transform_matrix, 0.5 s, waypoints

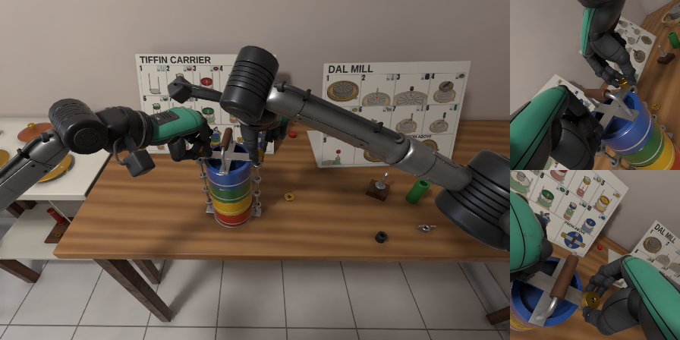R 476 -4 217, 0 -1 -100, 97 -23 0, 18, tips 15 31 124, 25 64 125, 6 65 126, -10 42 56, -22 41 51. L 480 100 212, 26 -26 -93, -66 66 -36, 0, tips 21 -44 80, 17 -51 125, 7 -44 75, -10 -40 66, -22 -39 59. Base. Head 0 42. Camera 110 0 543, 70 0 -72, 0 -100 0
right matrix: 0.227 0.974 -0.001 0.476 0.974 -0.227 -0.007 -0.004 -0.007 0.001 -1.000 0.217; gripper: 0.018; thumb: 0.015 0.031 0.124; index: 0.025 0.064 0.125; middle: 0.006 0.065 0.126; ring: -0.010 0.042 0.056; little: -0.022 0.041 0.051
left matrix: -0.707 -0.659 0.256 0.480 -0.707 0.659 -0.256 0.100 0.000 -0.362 -0.932 0.212; gripper: 0.000; thumb: 0.021 -0.044 0.080; index: 0.017 -0.051 0.125; middle: 0.007 -0.044 0.075; ring: -0.010 -0.040 0.066; little: -0.022 -0.039 0.059
base: 0.000 0.000 0.000
head: 0.000 0.734

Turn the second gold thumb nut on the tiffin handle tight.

right matrix: 0.230 0.973 -0.003 0.477 0.973 -0.230 -0.007 -0.004 -0.007 -0.001 -1.000 0.217; gripper: 0.037; thumb: 0.015 0.021 0.124; index: 0.024 0.074 0.126; middle: 0.007 0.074 0.125; ring: -0.010 0.040 0.061; little: -0.022 0.040 0.054
left matrix: -0.707 -0.665 0.241 0.480 -0.708 0.664 -0.243 0.101 0.002 -0.342 -0.940 0.201; index: 0.017 -0.052 0.125; middle: 0.006 -0.043 0.075; little: -0.022 -0.038 0.060
